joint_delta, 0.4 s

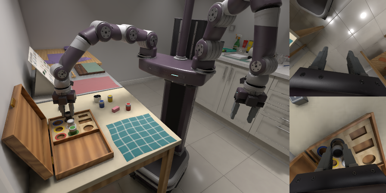R joints 11 76 -5 63 0 46 -60, 587 -288 57, 0 0 -100, -76 66 0, 31. L joints 57 12 31 118 0 19 -40, 218 427 169, -1 -1 -100, -29 96 0, 54. Torso joints 766. Base. Camera 909 404 532, -73 -50 -47, -59 80 6

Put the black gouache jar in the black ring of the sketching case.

R501514502489500494499495
